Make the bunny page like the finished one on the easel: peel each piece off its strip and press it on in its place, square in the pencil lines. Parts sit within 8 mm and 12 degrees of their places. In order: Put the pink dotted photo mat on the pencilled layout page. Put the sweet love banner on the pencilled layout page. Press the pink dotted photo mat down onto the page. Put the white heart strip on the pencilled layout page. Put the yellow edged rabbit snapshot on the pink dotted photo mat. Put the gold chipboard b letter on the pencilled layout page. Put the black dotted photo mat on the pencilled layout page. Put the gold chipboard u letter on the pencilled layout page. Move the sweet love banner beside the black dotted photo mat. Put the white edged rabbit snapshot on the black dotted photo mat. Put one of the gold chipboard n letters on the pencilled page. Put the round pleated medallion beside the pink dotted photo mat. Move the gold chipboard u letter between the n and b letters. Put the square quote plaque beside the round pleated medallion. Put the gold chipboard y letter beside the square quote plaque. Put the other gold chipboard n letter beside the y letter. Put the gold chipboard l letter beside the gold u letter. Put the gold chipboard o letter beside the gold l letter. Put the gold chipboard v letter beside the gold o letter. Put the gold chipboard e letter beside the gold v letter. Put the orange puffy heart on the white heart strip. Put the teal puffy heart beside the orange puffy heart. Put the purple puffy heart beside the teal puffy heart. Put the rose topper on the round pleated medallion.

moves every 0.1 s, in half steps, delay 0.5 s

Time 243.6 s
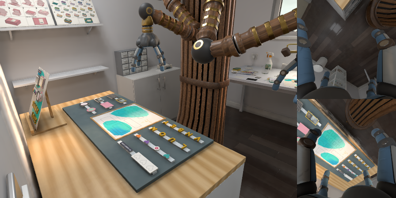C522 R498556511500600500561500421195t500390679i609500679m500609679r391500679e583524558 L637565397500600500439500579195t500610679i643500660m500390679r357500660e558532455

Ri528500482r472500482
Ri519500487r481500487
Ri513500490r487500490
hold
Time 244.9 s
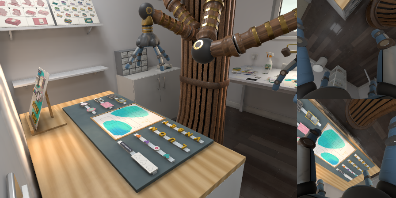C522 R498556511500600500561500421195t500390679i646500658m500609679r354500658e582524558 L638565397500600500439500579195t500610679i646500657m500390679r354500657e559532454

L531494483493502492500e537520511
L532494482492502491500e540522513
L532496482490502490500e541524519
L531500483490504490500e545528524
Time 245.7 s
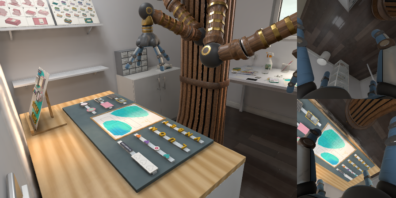C522 R498556511500600500561500421195t500390679i646500658m500609679r354500658e582524558 L649564389512599492441513580195t500610679i646500657m500390679r354500657e572539458

L502530494494508495500e546528548
L491536496494508498500e541526549
L476540495495508504500e538524546
L462540491494506505500e533520543
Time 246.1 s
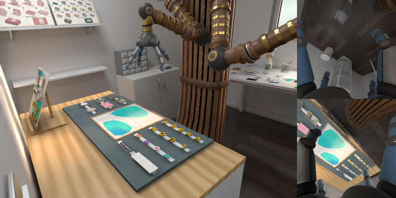C522 R498556511500600500561500421195t500390679i646500658m500609679r354500658e582524558 L654565385517598487445520581195t500610679i646500657m500390679r354500657e582545465

L448534485495504506500e525514537
L433528479494504508500e517510528
L419520474491502511500e511506519
L409514471493500512500e509504512
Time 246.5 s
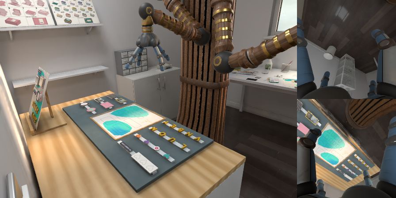C522 R498556511500600500561500421195t500390679i646500658m500609679r354500658e582524557 L654573383519597484450524583195t500610679i646500657m500390679r354500657e592551475

L400506469493500512500e506500502
L396502471495500514500e503500500
L395502475495498514500e504500498
L396502481496498515500e504500498
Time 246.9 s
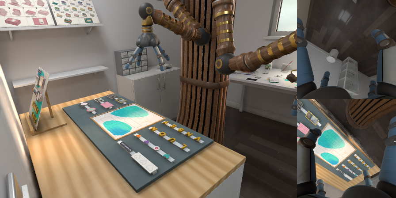C522 R498556511500600500561500421195t500390679i646500658m500609679r354500658e582524557 L641580378514597480451525584195t500610679i646500657m500390679r354500657e595554482

L396504488498498516500e501500498
L396506494499498514500e501500498
L400508502499498514500e502500501
L406508508502498514500e502500501
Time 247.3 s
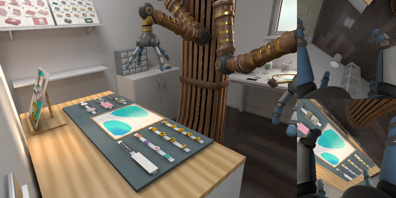C522 R498556511500600500561500421195t500390679i646500658m500609679r354500658e582524558 L618582371505597476448523582195t500610679i646500657m500390679r354500657e596554483

L410508512503500512500e503500500
L416508514503500512500e503500500
L421510518503498512500e502500501
L429510521504498511500e502500501
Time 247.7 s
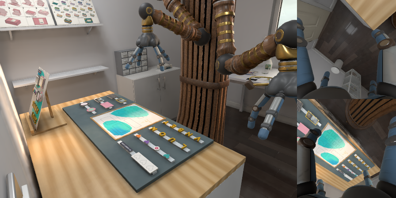C522 R498556511500600500561500421195t500390679i646500658m500609679r354500658e582524558 L593585369495597475443518581195t500610679i646500657m500390679r354500657e596554484

L436510521506498509500e501500498
L443508522504498508500e501500498
L449508521505500506500e501500498
L456506522505500506500e501498498
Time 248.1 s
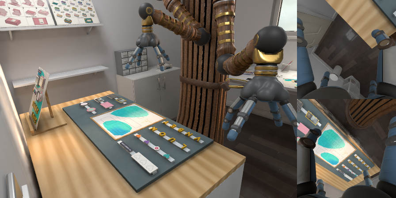C522 R498556511500600500561500421195t500390679i646500658m500609679r354500658e582524558 L576587371489597477441512580195t500610679i646500657m500390679r354500657e597554484

L464504518504498505500e501498498
L471504515502498504500e501500498
L477504513502500504500
L487500510
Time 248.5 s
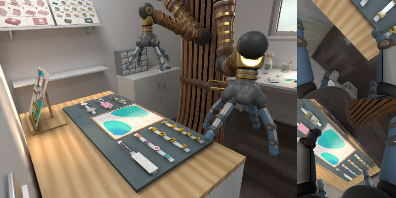C522 R498556511500600500561500421195t500390679i646500658m500609679r354500658e582524558 L560590376483597481440505580195t500610679i646500657m500390679r354500657e597555485

L495498506
L499498504
hold
hold
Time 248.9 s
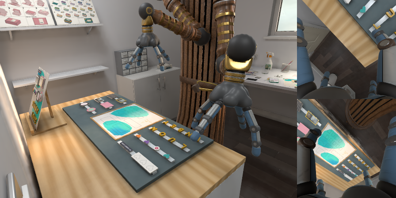C522 R498556511500600500561500421195t500390679i646500658m500609679r354500658e582524558 L554591379481597483438501579195t500610679i646500657m500390679r354500657e597555486

hold
hold
L501496506
hold
hold
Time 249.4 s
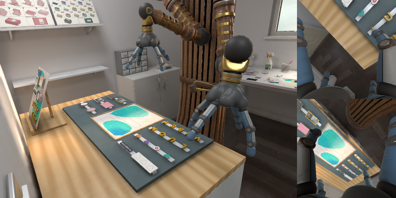C522 R498556511500600500561500421195t500390679i646500658m500609679r354500658e582524558 L552592379480597484439500579195t500610679i646500657m500390679r354500657e597555486

hold
R499500504
R494506508500502500500 L500496503
R486516515500506500500
R476526522500512503500e484518511
R467534527500516503500e474530518
R456542534500518503500e467536520
R447546543500520503500e463538522
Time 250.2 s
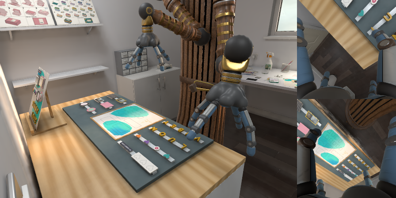C522 R498556511500600500561500421195t500390679i646500658m500609679r354500658e582524558 L552592380480597484439500579195t500610679i646500657m500390679r354500657e596555486

R438550551499524504500e458542526
R429552556498528506500e453544532
R423550564498532506500e446546537
R418546571496534505500e444546540
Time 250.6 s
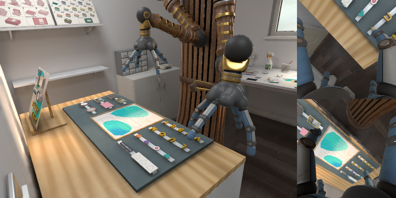C522 R490564516498600501551502414195t500390679i646500658m500609679r354500658e577530561 L552591380480597484439500579195t500610679i646500657m500390679r354500657e597555486

R413542577495534506500e443544542
R409536579496534509500e440542545
R411528580494534511500e439538547
R411520580494532511500e442534546
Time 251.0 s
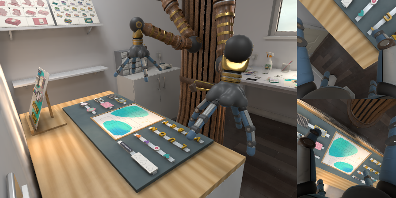C522 R477574526496600501535503406195t500390679i646500658m500609679r354500658e567540568 L552591380480597484439500579195t500610679i646500657m500390679r354500657e597555486

R416512580494530511500e443530545
R422506576493530510500e446526541
R429502569493528510500e450522539
R437498563494524508500e455516536
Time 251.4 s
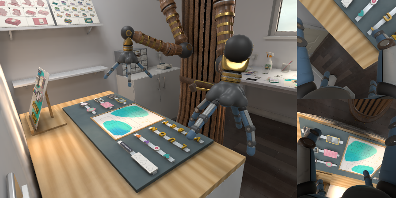C522 R455583544490599500506500400195t500390679i646500658m500609679r354500658e555549578 L552591380480597484439500579195t500610679i646500657m500390679r354500657e597555486

R447494553494518508500e463512529
R457494543495514506500e472510524
R471494531496512505500e478508519
R484496521498508503500
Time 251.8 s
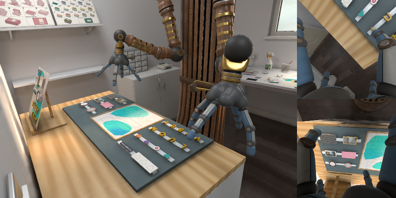C522 R437585560483598498483495402195t500390679i646500658m500609679r354500658e543554587 L552591380480597484439500579195t500610679i646500657m500390679r354500657e597555486

R493498510
hold
hold
hold
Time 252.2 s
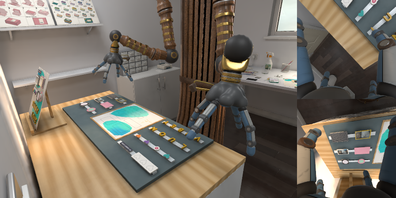C522 R428585568479598497473491404195t500390679i646500658m500609679r354500658e536556592 L552591380480597484439500579195t500610679i646500657m500390679r354500657e597555486

hold
R501498506
R502498507
hold
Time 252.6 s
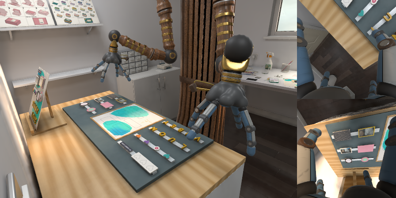C522 R426584570477597497471490405195t500390679i646500658m500609679r354500658e536557592 L552591380480597484439500579195t500610679i646500657m500390679r354500657e597555486

hold
hold
hold
R497504508
R489510514500504500500
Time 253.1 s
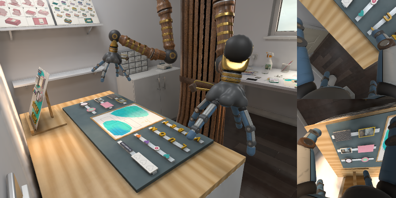C522 R427584570477597496471490405195t500390679i646500658m500609679r354500658e536557592 L552591380480597484439500579195t500610679i646500657m500390679r354500657e597555486

R481516521498506499500e477506523
R474522531500510497500e468508536
R464528540498512496500e461508538
R455528549495516496500e454508540
R447528553495518496500e448508545
R440526555494520498500e441506548
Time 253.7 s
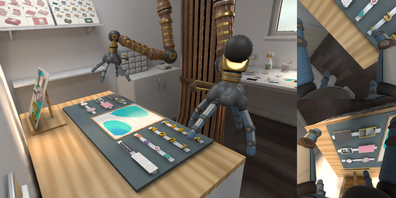C522 R425586572478597497469490405195t500390679i646500658m500609679r354500658e534557594 L552591380480597484439500579195t500610679i646500657m500390679r354500657e597555486

R435520559492522497500
R431512558491524498500
R428506558490526500500
R427500552488526499500
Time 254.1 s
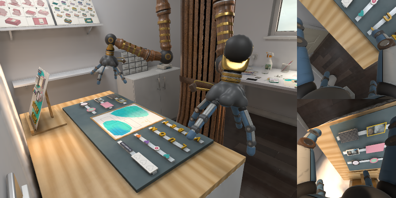C522 R415593582480598498457489410195t500390679i646500658m500609679r354500658e525559603 L552591380480597484439500579195t500610679i646500657m500390679r354500657e597555486

R429492546486524499500e433490532
R433488542486522502500
R437484533486520502500
R448482528489518501500
